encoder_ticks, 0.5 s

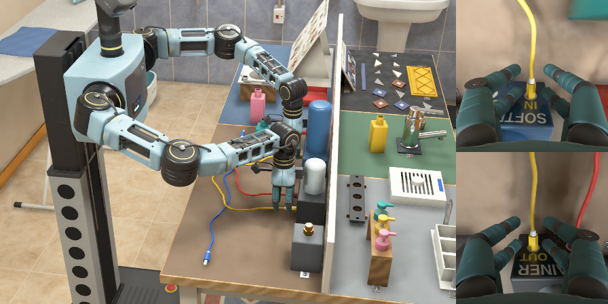R joints 74 26 -78 70 74 -88 -46, 566 -147 64, 4 0 -100, 1 100 0, 29, tips 18 -23 131, 19 22 131, -19 22 131, -19 -23 131. L joints 90 25 -105 69 95 -75 -44, 567 143 63, 3 0 -100, -4 100 0, 29, tips 19 23 131, 19 -22 131, -19 -22 131, -19 23 131. Torso joints 708. Base. Camera 650 -1605 1136, -14 84 -53, 99 16 0
2893,2340,1156,2843,2886,1044,1522,29,18,-23,131,19,22,131,-19,22,131,-19,-23,131,3075,2336,851,2835,3124,1200,1545,29,19,23,131,19,-22,131,-19,-22,131,-19,23,131,708,0,0,2048

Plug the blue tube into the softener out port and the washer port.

2895,2483,1183,3045,2914,984,1798,29,18,-22,131,19,23,131,-19,23,131,-19,-23,131,3195,2481,866,2998,3166,1100,1774,29,19,22,131,19,-23,131,-19,-23,131,-19,22,131,709,0,0,2048
